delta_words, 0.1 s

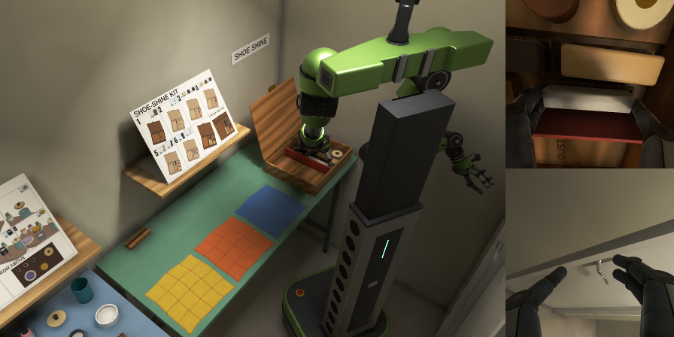R 957 1148 1209, 51 29 -81, -12 -91 -40, 66, tips 0 -42 145, 12 41 147, -12 41 146. L 352 1359 1619, 0 100 0, 80 -1 -61, 121, tips 0 68 146, 12 -70 146, -12 -70 147. Base. Camera 2240, 0 66 75, 100 0 0

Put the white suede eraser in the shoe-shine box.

R right 0 tipaway 0t500499500i500500500m500500500 L up 3 tipaway 0 close 15t500487503i500512503m500510503 B500500500
